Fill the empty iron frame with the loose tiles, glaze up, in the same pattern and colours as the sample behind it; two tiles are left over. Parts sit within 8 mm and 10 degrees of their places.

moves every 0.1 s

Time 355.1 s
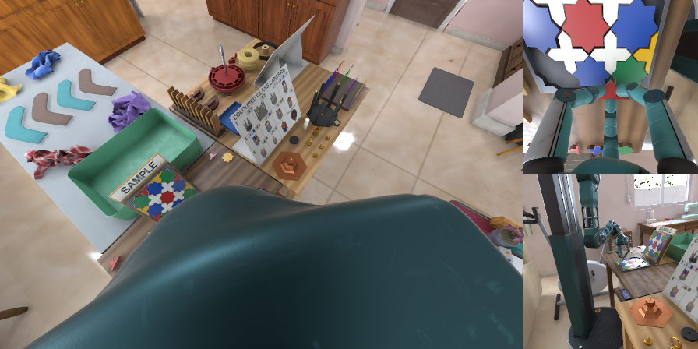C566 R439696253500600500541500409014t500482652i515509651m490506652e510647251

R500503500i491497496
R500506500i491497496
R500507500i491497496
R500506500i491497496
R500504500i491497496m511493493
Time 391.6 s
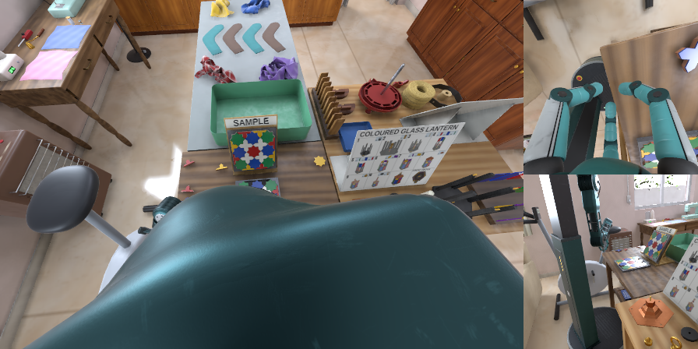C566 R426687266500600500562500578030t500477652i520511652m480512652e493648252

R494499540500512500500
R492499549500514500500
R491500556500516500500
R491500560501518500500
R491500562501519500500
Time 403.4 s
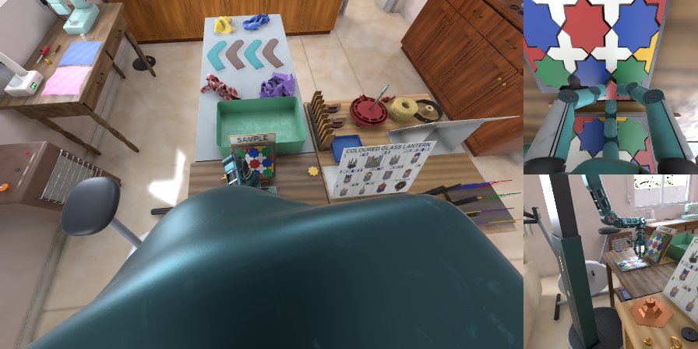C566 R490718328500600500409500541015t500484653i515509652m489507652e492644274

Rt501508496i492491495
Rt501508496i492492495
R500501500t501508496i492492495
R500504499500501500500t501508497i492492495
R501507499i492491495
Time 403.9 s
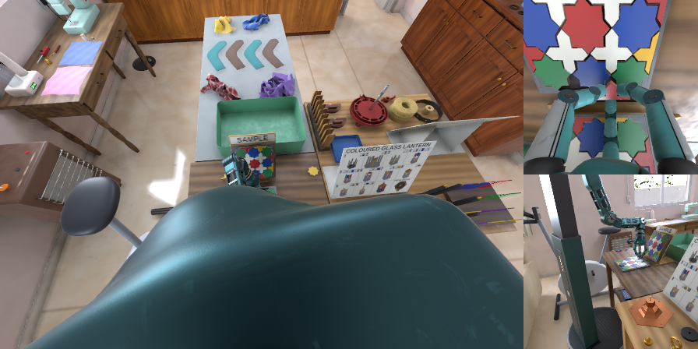C566 R490719327500600500409500542015t500484653i515509652m488507652e492644274

R501507499t501508497i492491495
R500505500t501508496i492491495
R500503500t501508496i492491495
Rt500505498i495495497m503499499
Rt500501500i499499500m501500500
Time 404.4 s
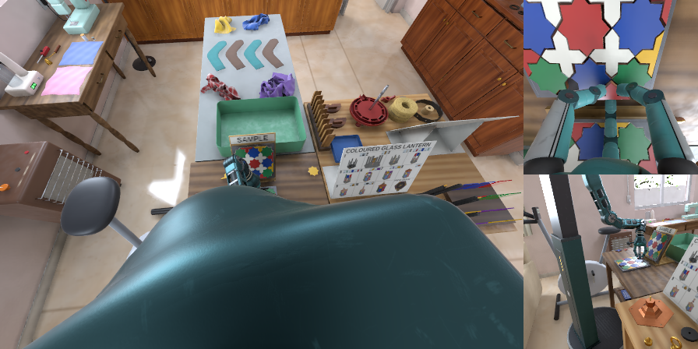C566 R490721327500600500409500542015t500484653i516509652m488507653e492644274

Rt500499500i501500500m499500500
Rt500498500i501501500m499501500
Rt500498500i502501500m498501500
Rt500498500i502501500m497502500
Rt500496500i504502500m494503500
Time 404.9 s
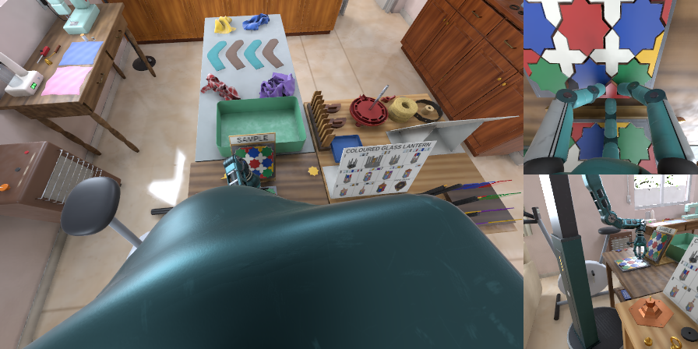C566 R490721327500600500409500542020t500481653i518510653m486508653e492644274

Ri502501500
Ri501500500
Ri499499500
hold
hold
R497496500500498500500
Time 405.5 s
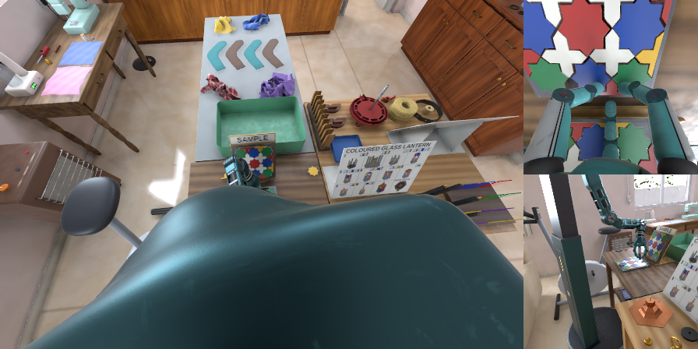C566 R490721327500600500409500542027t500478653i519511653m481511653e492644274

R493492500500496500500
R485490499500491500500
R478491499500485500500t500499500i502501500m498501500
R469493500500479500500t500493500i506504500m493504500
R461496501500474500500t500489500i510506500m490506500
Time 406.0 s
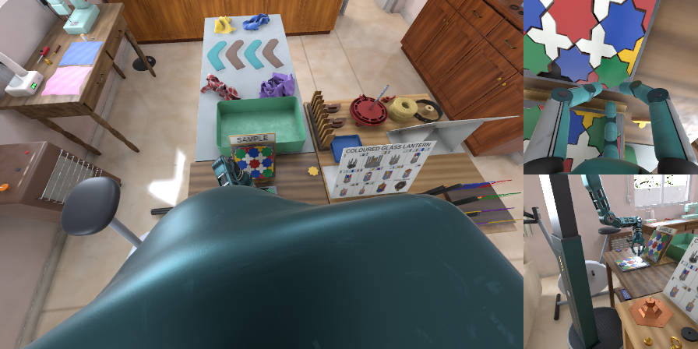C566 R479717327500600500402500518034t500474653i522513653m478513653e489644272

R455498502500471500500t500491499
R453499505500468500500
R453499510500467500500
R455500515500467501500
R463502522500470501500
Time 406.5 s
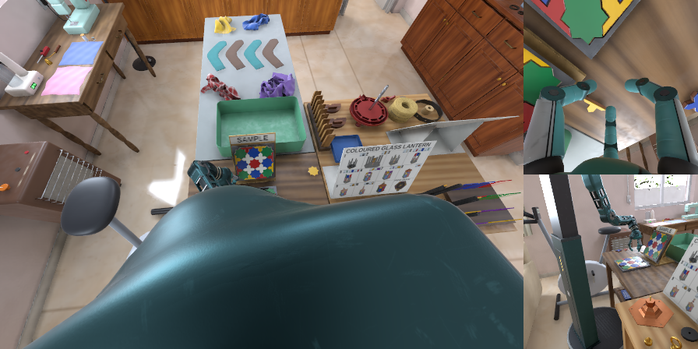C566 R456716332500600500408500462050t500467652i529517653m471517653e479642275

R474504528500473501500
R488505529500477501500
R498506526501482501500
R503507518501488500500
R503506512501492500500
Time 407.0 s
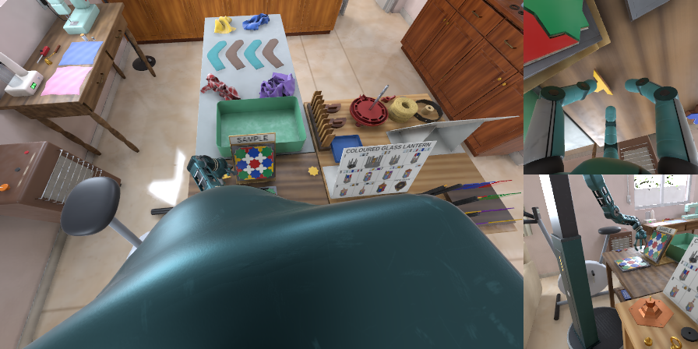C566 R452720344500600500425500434050t500467652i529517653m471517653e474637283

R502504506
R501501503501498500500
R501500501
R501500500500500500500
hold
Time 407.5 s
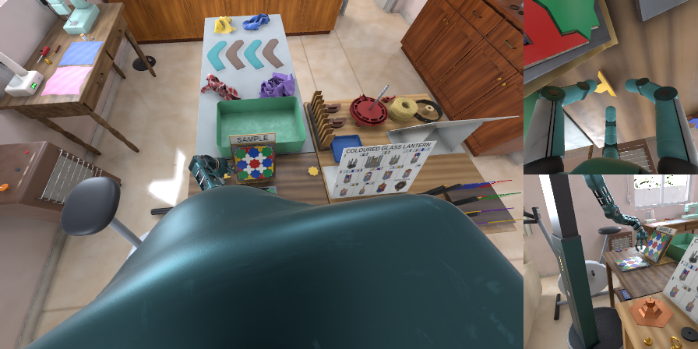C566 R452720345500600500427500431050t500467652i529517653m471517653e474636284

R500500500
R500501500
R500507500
R500512500
R500514500
R500512500
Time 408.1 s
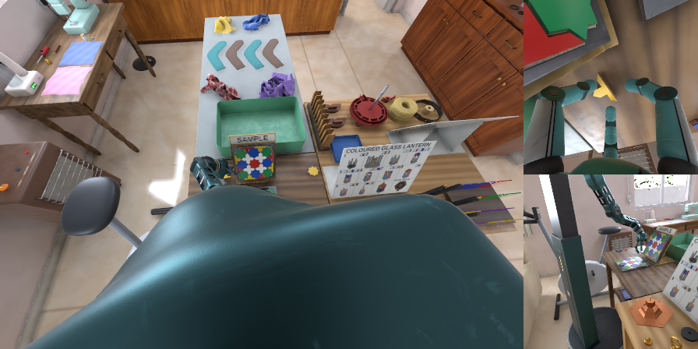C566 R452724345500600500427500432050t500467652i529517653m471517653e472635286

R500507500
R500503500t500502501i497498500m503498500
Rt500508501i492495500m508495500
Rt500512500i489494500m511494500
Rt500504499i496498499m504498499
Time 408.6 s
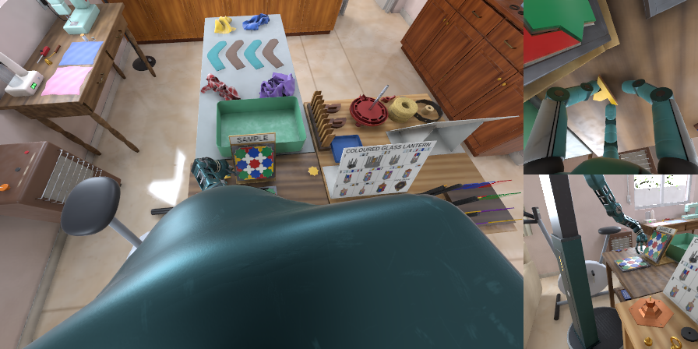C566 R452726346500600500427500432036t500474653i523513653m477513653e471633288

Rt500507497i491495496m509495496
Rt500510496i488493494m512493494
Rt500501501i499500501m501500501
Rt500497501i503502502m497502502
Rt500499500i502501501m500500501
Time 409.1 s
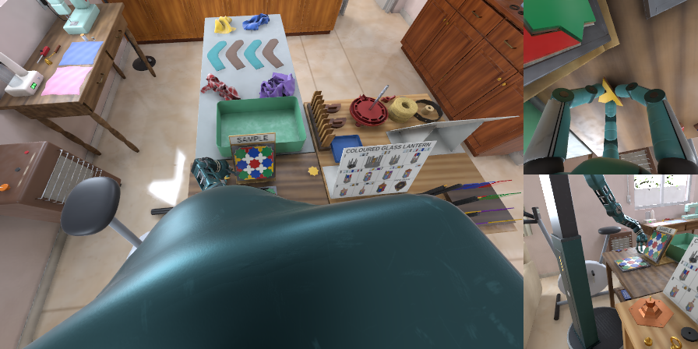C566 R452726345500600500427500432024t500478652i517510651m483510652e471633288

Rt500507498i493496497m508495497
Rt500509497i490494495m510494495
Rt500497501i503502502m498501501
Rt500499500i503502502m501500500
Rt500502499i500500501m503498499
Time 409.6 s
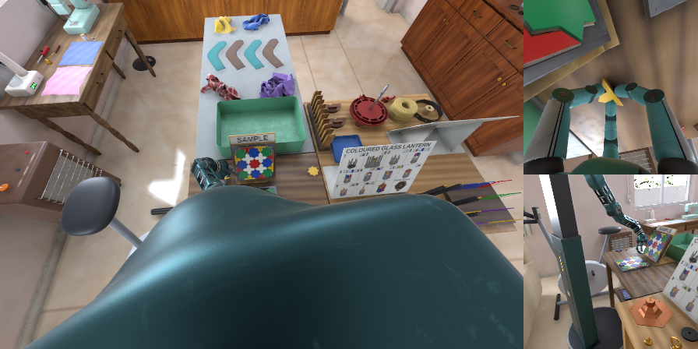C566 R452726345500600500427500432020t500479651i515509651m485509651e471633288

Rt500503499
Ri497498499
Rt500503500i498499499m504498499
Rt500503499i498499499
Rt500504499
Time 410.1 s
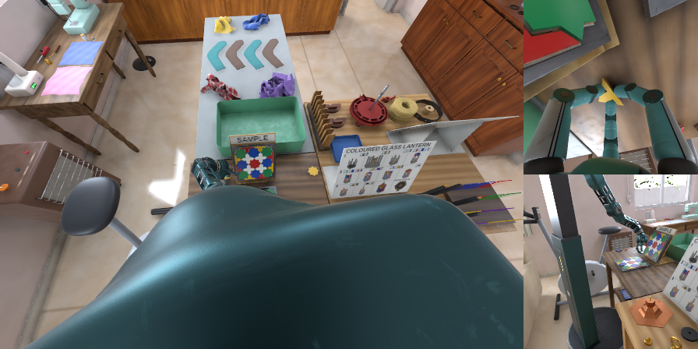C566 R452726345500600500427500432017t500481652i513508651m486508651e471633288

Rt500504498i497498498m505497497
hold
R500497500t500505498m506497497
R500493500i497498499
R500488499500502500500
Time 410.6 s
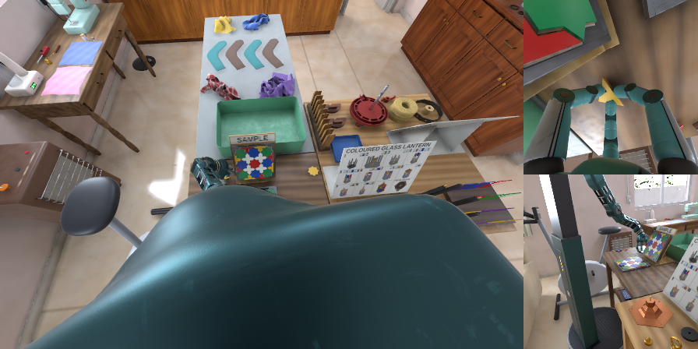C566 R452724345500600500427500432016t500481651i513507650m486508651e473635286

R501484496500505501500
R501483492502510501500
R502484489503515502500
R503487485503522503500t500506498i496498498m507496497
R505490482503527504500i495497498m508495497
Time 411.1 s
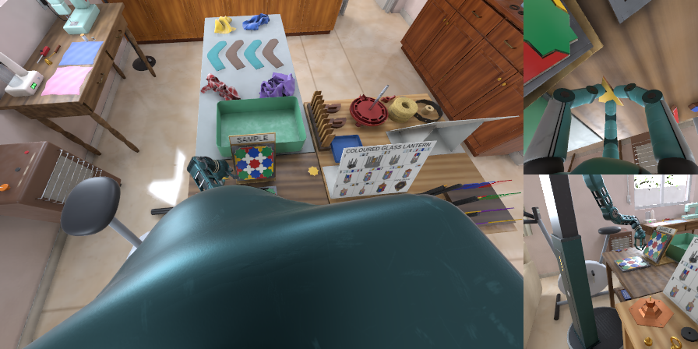C566 R453717341498600504414500449016t500481651i512507650m486508651e476639279

R508494480503531504500t500507497i494496497m509495496
R511497479503534504500
R515498481502535505500
R517498483502535505500
R519498486502535506500
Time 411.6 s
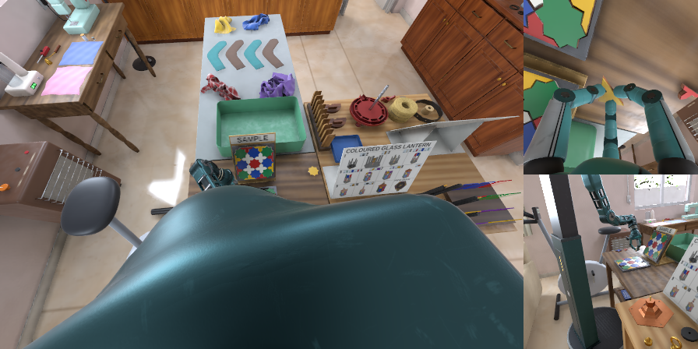C566 R459715332494599512400493506015t500481651i512507650m487508651e482643273

R521498488502534506500
R523498491503534508500
R523497493505534509500
R524497494506534510500
R523497495506534510500
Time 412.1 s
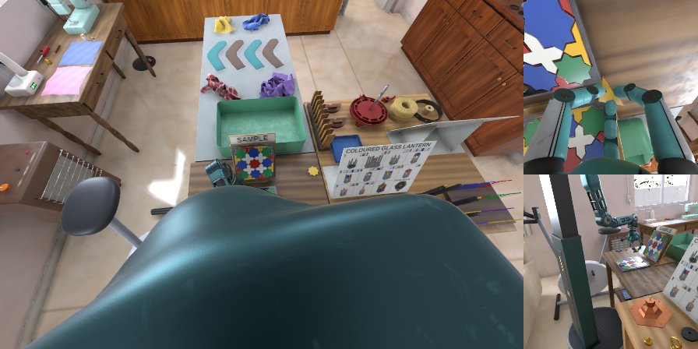C566 R470713327490596525424477561015t500481651i512507650m487508651e491646265

R524498497505534509500
R524498499503533509500
R524499500500533509500
R523499501499533509500
R523500502498534509500
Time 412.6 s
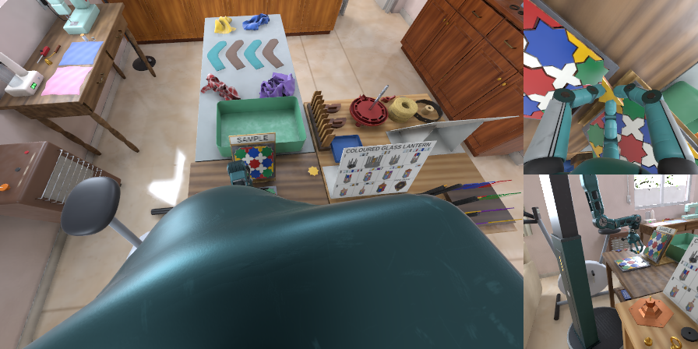C566 R482712327493594533476466591015t500481651i512507650m487508651e497647259

R524500502498534509500
R524501503497533508500i495497498m509494495
R523502503495533508500
R523502504493533507500
R523503503491533507500
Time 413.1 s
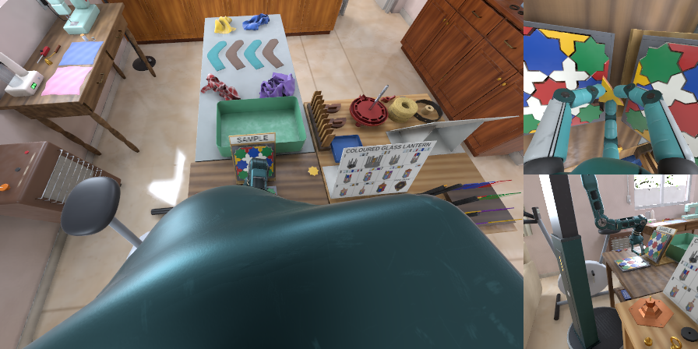C566 R495713328499596529537474589015t500481651i512507651m487508651e499647262

R522505504489532506500
R520507504487529504500t500506498i497498498m507495496
R516507504488524503500t500505498i498499499m506495497
R513506502489519502500m505495497
R509506501490513502500m505495497
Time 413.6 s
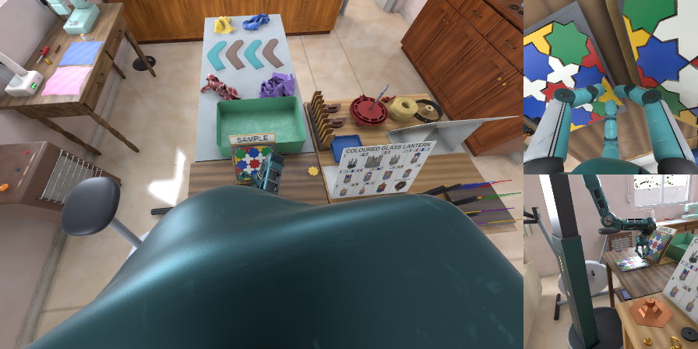C566 R504716329501600509576494565016t500481652i512507651m487508651e504644272

R506505501491509501500m505495497
R503504501m505495497
R502502501498502500500m505495497
Rm505495497
Rm505495497
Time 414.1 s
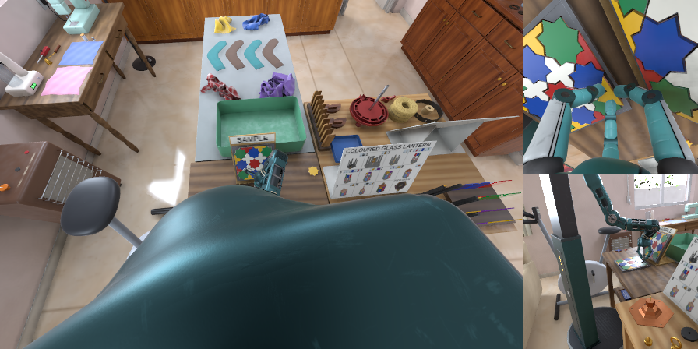C566 R506718329500600500581500558016t500481652i512507651m487508651e506642278

Rm505495497
Rm505495497
Rm505495497
R500503499500501500500m505495497
R501506498m505495497
R501507498500501500500m505495497
R501506499m505495497
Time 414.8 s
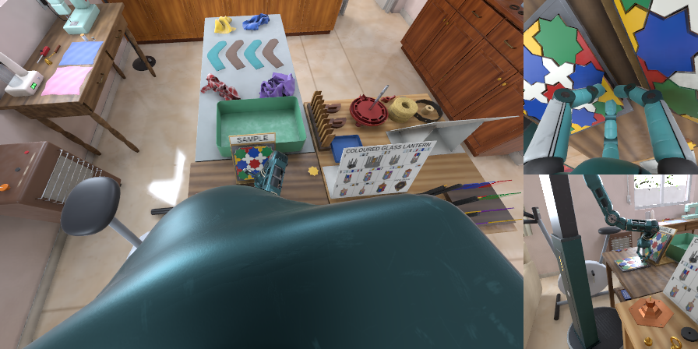C566 R506720329500600500582500557016t500481652i512507651m487508651e506642278

Rm505495497
R500502500t500504498i499499499m504496497
Rt500501500i499500500m501499500
Rt500499500i501500500m499500500
Rt500499500i501501500m499501500
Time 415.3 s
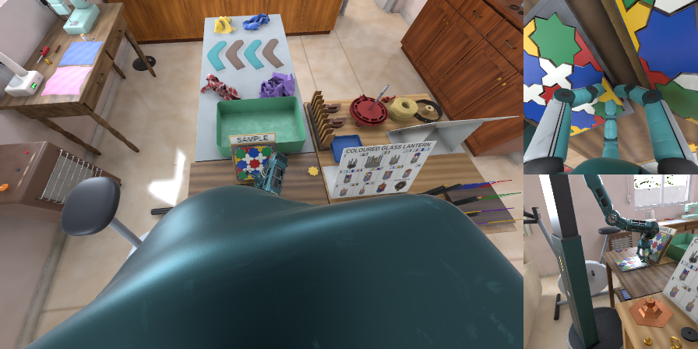C566 R506721329500600500582500557017t500480652i513507651m486508652e506642278

Rt500498500i502501500m499501500
Rt500498500i502501500m498501500
Ri502501500
Ri503502500m497502500
Ri504502501
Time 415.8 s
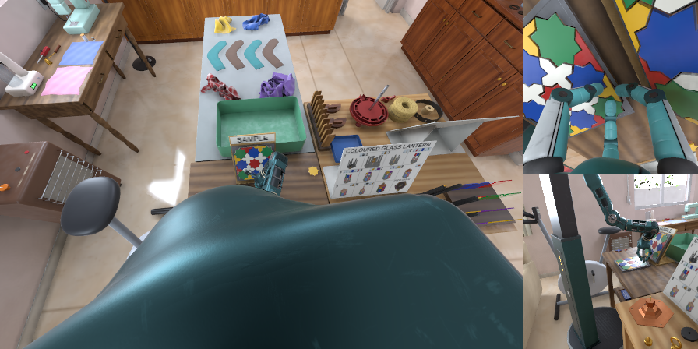C566 R506721329500600500582500557023t500478652i515509651m483510652e506642278

Rm497501500
Ri503502501
Rm499501501
hold
R499499500
R496495500500502500500
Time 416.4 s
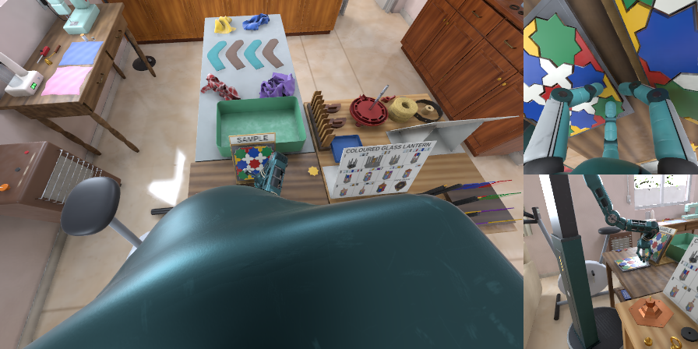C566 R506721329500600500582500557028t500478652i520511652m480511653e506642278

R491492499500504500500
R483490497500507500500
R473491496500510500500t500499501
R461493495500514500500
R451496494500517500500t500499500
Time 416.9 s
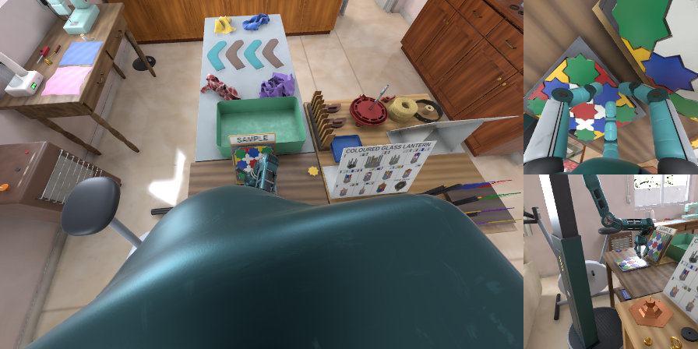C566 R493717327501600500591500542029t500477653i520511652m480511653e502645271

R444498493500520501500
R440499493501522501500
R439499493501522501500
R438500492500523501500
R438500493500523501500
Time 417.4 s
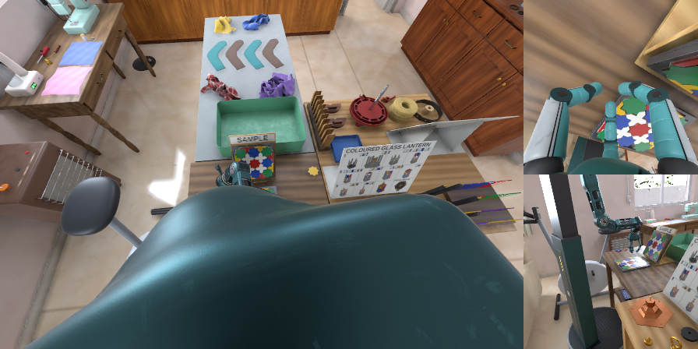C566 R462716323501600499600499504029t500477652i520511652m480511653e496647262

R438500493501523501500
R438500493501523501500
R438500493501522501500
R442502494501521501500
R447504495501519501500
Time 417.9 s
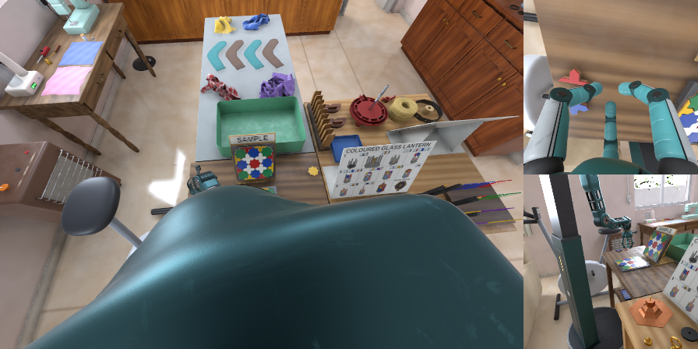C566 R431717319501600500594499466029t500477652i520511652m480511653e489646262

R457506495501516501500
R465506497501513501500
R476506498500509501500
R484505498500506500500
R492504499
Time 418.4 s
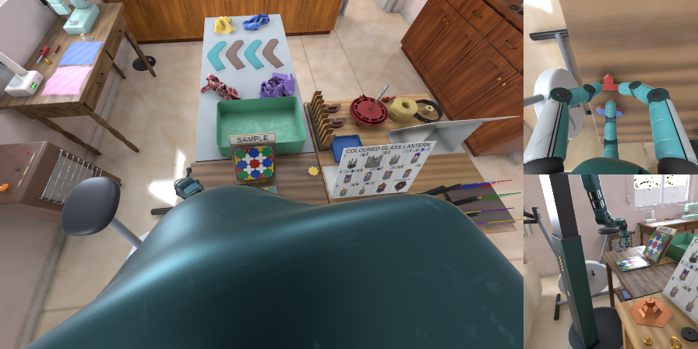C566 R417720317500600500586499449029t500477652i520511652m480511653e480644266

R496502500
hold
hold
hold
R500507500
R500513500t500502500i499499500m501499499
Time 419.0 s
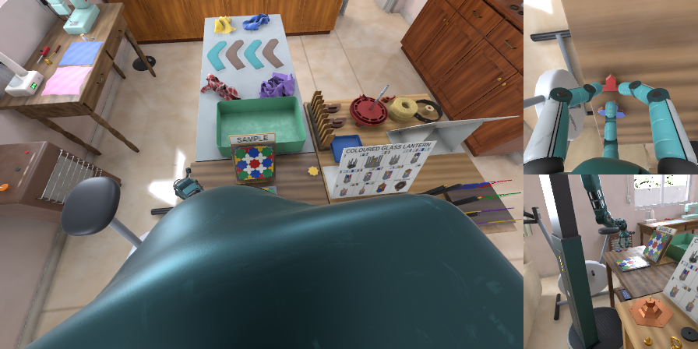C566 R416721318500600500586500449029t500477652i520511652m480511653e478643267

R501514500500501500500t500503499i497498499m505497498
R500511500t500501501i499500501m502499500
R500508500t500501500i499499500m502499500
Rt500504499i495497498m505497498
Rt500504500i497498500m503498500
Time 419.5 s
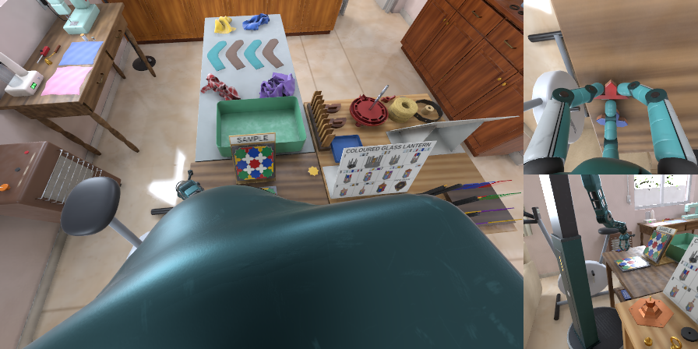C566 R417726318500600500586500449023t500479652i517510652m484509652e477643268

Rt500504501i497498501m503498501
Rt500498500i502501501
Rt500498500m503498501
Ri502501500m505497500
Rm505497500
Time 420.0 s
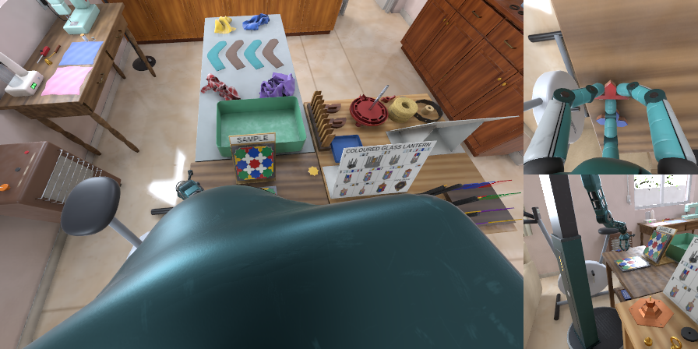C566 R417726318500600500586500449019t500480653i517510652m488507653e477643268

Rm505497499
Rt500503498i496498498m504498497
Rt500507497i492495496m508495494
Rt500510496i488493494m511494492
Rt500508497i490494495m511494493
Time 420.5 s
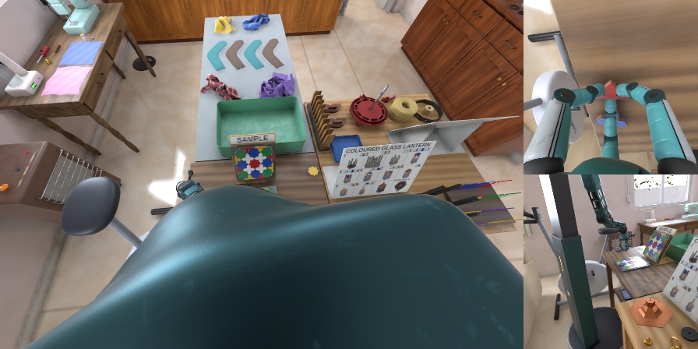C566 R417726317500600500586500449015t500482651i515509651m490506652e477643268

R500500500i491495496
hold
hold
R500496500
R500492500t500504498i495497497m507496496
R504488499
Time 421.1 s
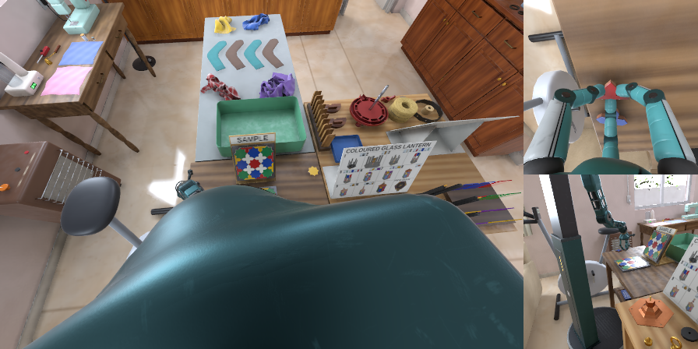C566 R417725317500600500586500449014t500482651i515509651m490506652e478643267

R508484497
R517483494500499500500i494497498
R526485492
R538489490500499500500t500506498i493497497m509495495
R546492490500498500500i492496496m510494494
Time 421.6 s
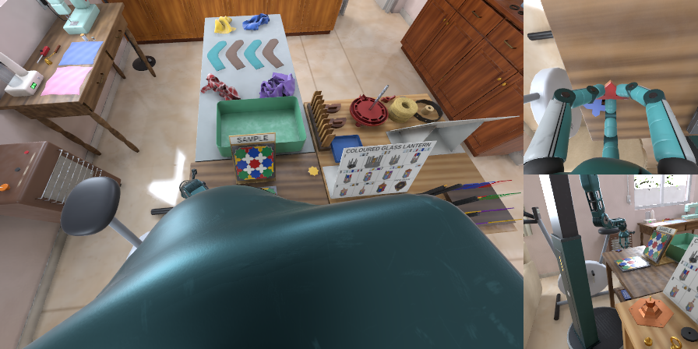C566 R427717315500600500586500450015t500482651i515509651m490506652e488647259

R554496490t500507498i491496496m511493494
R558499491500498500500t500507497i491496496
R560500491i491496496
R560500490500498499500i491496496
R559501489499498499500
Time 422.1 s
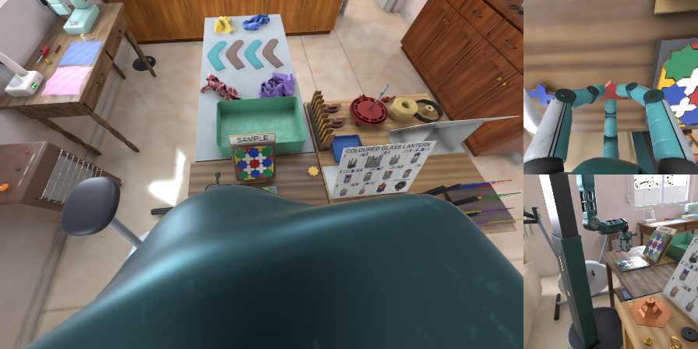C566 R457716310499600501588501452014t500482652i515509651m490506652e502648243

R559501487499498499500
R559501485500498499500i491496496
R558501481500498499500i491496496
R556501477500498499500i491496496
R554501474i491496496
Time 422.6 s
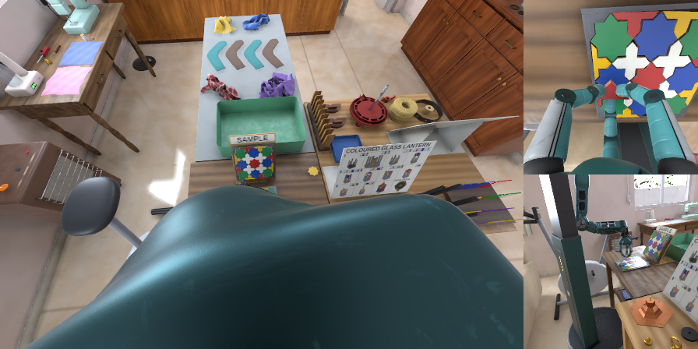C566 R486716301499600501590501456014t500482652i515509651m490506652e497645228

R549502472499498498500i491496496
R544503472499498498500i491497496
R535503475i491497496
R527504479499499499500i490497496
R519504484i490497496
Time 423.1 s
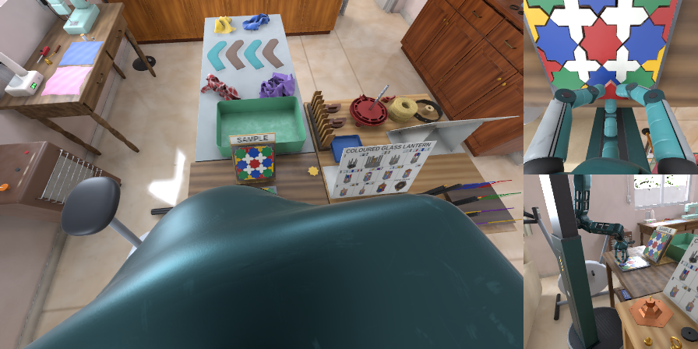C566 R507717288499600501591501458014t500482652i515509651m490506652e484644229

R513504489i490497496
R508502494i490497496
Ri490497496
Ri490497496
Ri490497496
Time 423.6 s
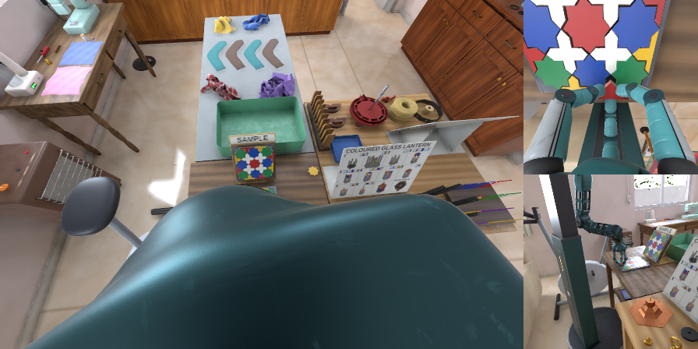C566 R510718285500600500591500458014t500482652i515509651m490506652e482644231

Ri490497496
Ri490497496
R500501500i490497496
R500503500i490497496
R500506500i490498496
R500507501i490498496
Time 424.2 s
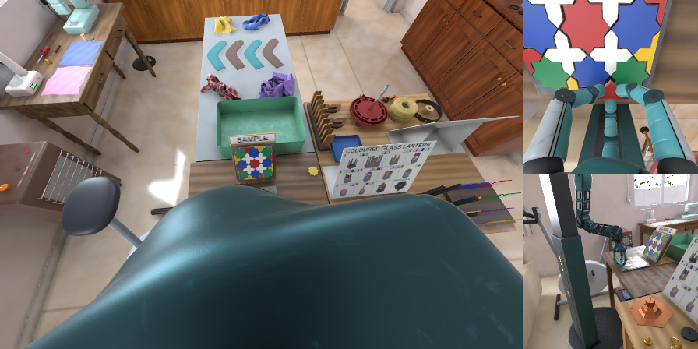C566 R510720285500600500591500458014t500482652i515509652m490506652e482645231

R500506501i490498496
R500504500i490498496
Rt500505498i493498497m509495496
Rt500502499i497499499m503498498
R500500500t500499500i501500500m499500500
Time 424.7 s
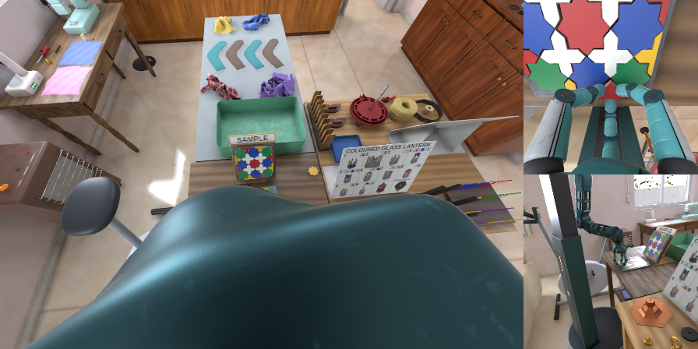C566 R510721285500600500591500458015t500482652i515509652m489506653e483645232

Rt500499500i501501500m499501500
Rt500498500i502501500m499501500
Rt500497500i502501500m498501500
Ri502501500m498501499
hold
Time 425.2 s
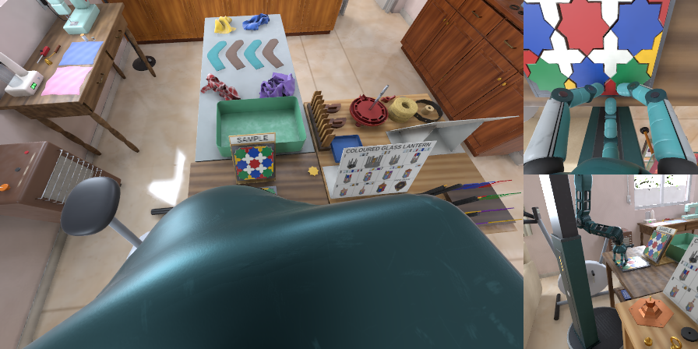C566 R510721285500600500591500458021t500478652i518510652m487508652e483645232

Rm496502500
Rt500501500m495503500
hold
hold
R500494503500501500500t500500501
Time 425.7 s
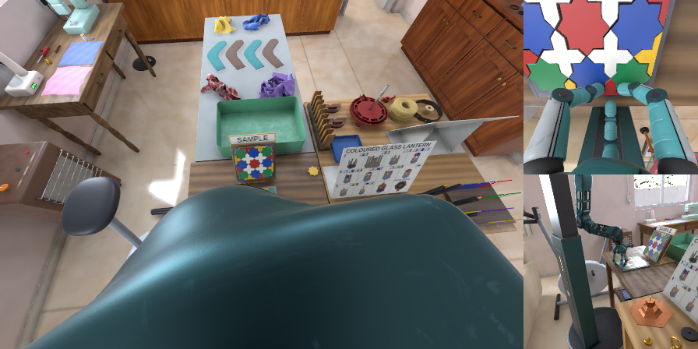C566 R510721285500600500591500458025t500479652i518510652m482510652e483645232

R501487507500504500500
R503479514500508500500
R506475520500511500500t500497500i503502501m497502501
R508471529500516500500t500491500i508505501m492504501
R509468537500520500500t500486499i512507500m488507500
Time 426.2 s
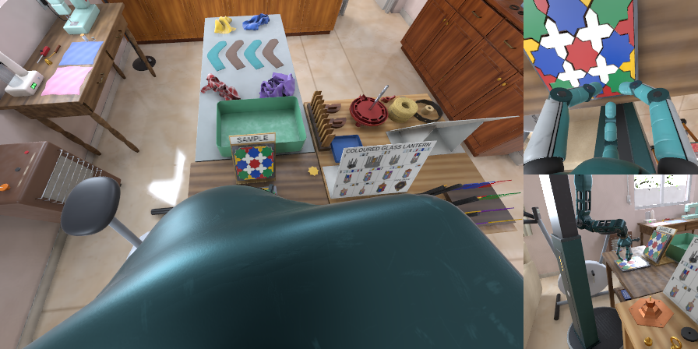C566 R513709295500600500581500441036t500473653i523513653m477513653e486645233

R510466543500523500500t500483500i515509500m485509500
R511466545500525500500t500482500i516509500m484509500
R511468543500524500500t500484500i515509500m485509500
R509470539501522500500
R507475532501518500500
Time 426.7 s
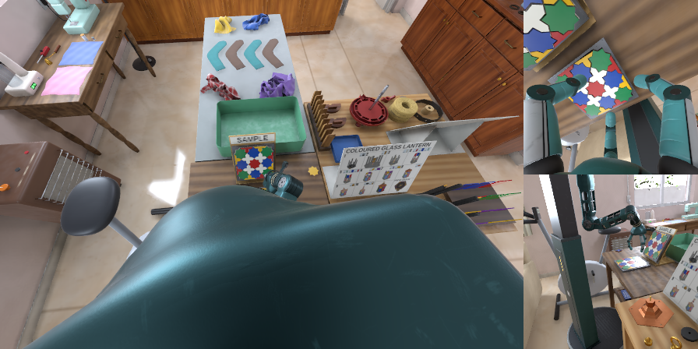C566 R518692317500600500551500414082t500450652i543525652m458525653e496648243

R506480525501515500500
R504487517500510500500
R503491511500507500500
R502495506
hold
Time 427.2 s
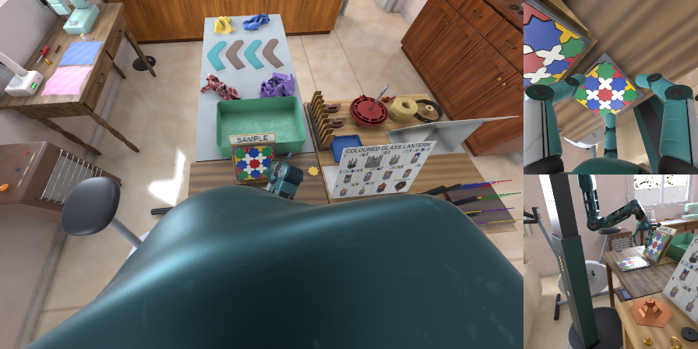C566 R520687324500600500538500408084t500449652i544525652m456525653e500648250

hold
R500500500
hold
hold
hold
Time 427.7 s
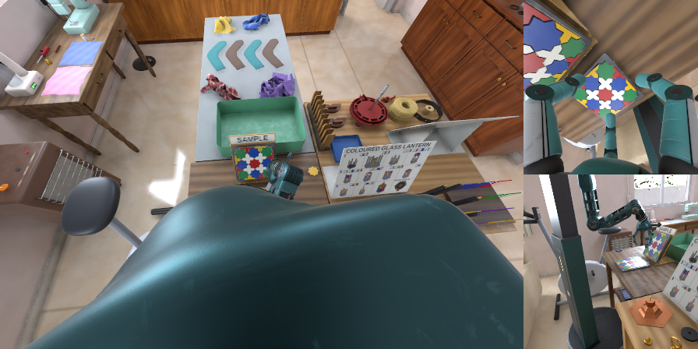C566 R520687324500600500538500408084t500449652i544525652m456525653e500648250

hold
hold
hold
hold
hold
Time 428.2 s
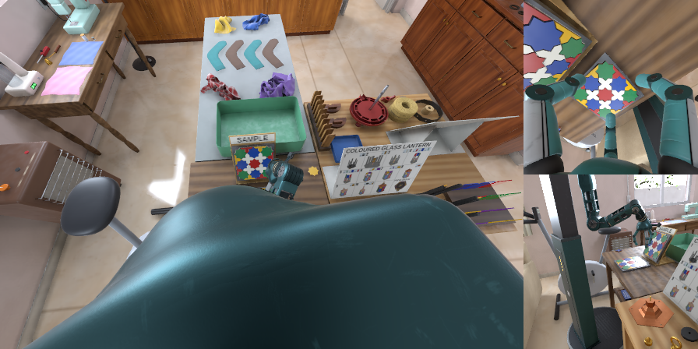C566 R520687324500600500538500408084t500449652i544525652m456525653e500648250

done
